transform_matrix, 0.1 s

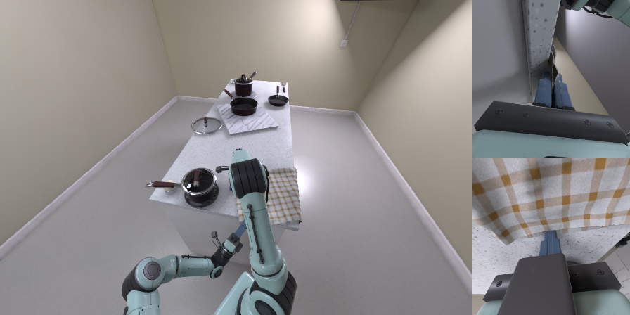R 357 -420 916, 10 15 -98, -81 58 0, 0. L 186 -322 898, -2 -91 42, -24 42 88, 9. Camera 10 -61 1623, 48 -54 -69, -75 -67 0
right matrix: -0.573 -0.813 0.104 0.357 -0.799 0.583 0.147 -0.420 -0.180 0.001 -0.984 0.916; gripper: 0.000
left matrix: 0.972 -0.236 -0.018 0.186 0.084 0.416 -0.906 -0.322 0.221 0.878 0.424 0.898; gripper: 0.009

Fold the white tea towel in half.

right matrix: -0.573 -0.813 0.105 0.358 -0.800 0.582 0.148 -0.419 -0.181 0.001 -0.983 0.914
left matrix: 0.973 -0.232 -0.016 0.186 0.083 0.413 -0.907 -0.324 0.217 0.881 0.421 0.893; gripper: 0.006
